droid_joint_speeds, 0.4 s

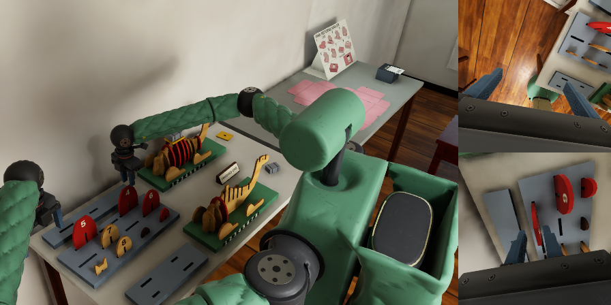R joints 81 39 -91 91 -98 83 -31, 850 -188 167, -1 0 -100, -99 12 1, 30. L joints 90 58 -81 112 93 -98 54, 718 308 383, 0 0 -100, 0 -100 0, 110. Torso joints 748. Base. Camera -80 812 1296, 36 -72 -59, -88 -47 4

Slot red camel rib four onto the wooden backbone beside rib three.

[-0.06, 0.00, -0.02, -0.01, -0.06, -0.07, 0.00, 0.73, 0.00, 0.00, 0.00, 0.00, 0.00, 0.00, 0.00, 0.00, 0.000, 0.000, 0.000, 0.000]
